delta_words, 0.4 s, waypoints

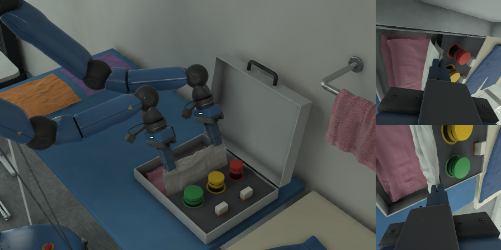R -52 1086 1203, 30 89 -35, 56 -47 -68, 3. L 96 1086 1322, 29 89 -36, 55 -47 -69, 3. Base. Camera 1198, 0 61 79, 100 0 0

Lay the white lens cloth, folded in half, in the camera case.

R left 26 down 24 away 31 tipnear 3 tipright 3 open 1 L left 25 down 24 away 31 tipnear 3 tipright 3 open 1 B500500500
